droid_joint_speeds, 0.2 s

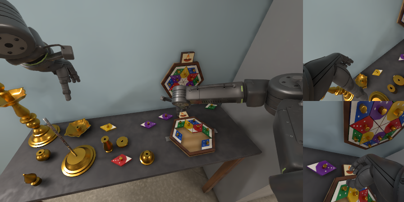R joints 102 49 -118 105 55 -78 108, 557 -278 83, -2 1 -100, 74 -68 -2, 22, tips 12 22 105, 20 57 105, 6 57 105, -8 33 56, -18 33 50. L joints 140 43 -115 112 93 -71 66, 504 139 342, 0 0 -100, -100 1 0, 81, tips 13 10 103, 18 -89 104, 3 -90 105, -11 -90 102, -24 -88 86. Torso joints 624. Base. Camera 142 -26 553, 74 -18 -65, -23 -97 0

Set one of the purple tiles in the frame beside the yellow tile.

[-0.07, -1.59, -0.34, -1.61, 1.10, -0.39, 1.32, 0.73, 0.000, 0.000, 0.000, 0.000, 0.000, 0.000, 0.000, 0.000, 0.000, 0.000, 0.000, 0.000, 0.000, 0.000, 0.000, 0.01, -0.01, 0.00, 0.02, 0.00, -0.01, 0.03, 0.00, 0.000, 0.000, 0.000, 0.000, 0.000, 0.000, 0.000, 0.000, 0.000, 0.000, 0.000, 0.000, 0.000, 0.000, 0.000, 0.000, 0.000, 0.000, 0.00]
